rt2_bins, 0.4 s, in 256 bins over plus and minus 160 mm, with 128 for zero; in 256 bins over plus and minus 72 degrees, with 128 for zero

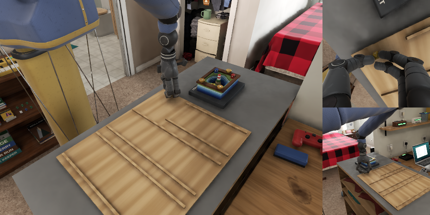R 639 -15 888, 0 1 -100, 68 -74 -1, 3, tips 0 -16 159, 15 14 161, -15 5 157. Camera 953 -728 1438, -35 69 -63, 91 42 -4

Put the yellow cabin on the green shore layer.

0 145 136 183 128 128 130 255 128 128 128 128 128 128 128 128 128
